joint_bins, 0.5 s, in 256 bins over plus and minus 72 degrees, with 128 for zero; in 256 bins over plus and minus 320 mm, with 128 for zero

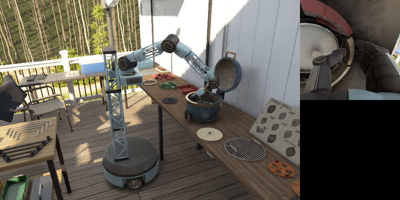R joints 49 63 20 78 -8 76 -158, 587 -350 116, -38 45 -81, -50 63 59, 23, tips 0 -23 176, 30 20 178, 0 23 179, -30 20 178. Torso joints 614. Base. Camera -114 -1984 894, 17 91 -38, 98 -20 -5

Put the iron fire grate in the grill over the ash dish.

128 128 129 125 129 134 128 37 128 128 128 128 128 128 128 128 128 128 128 128 128 128 128 128
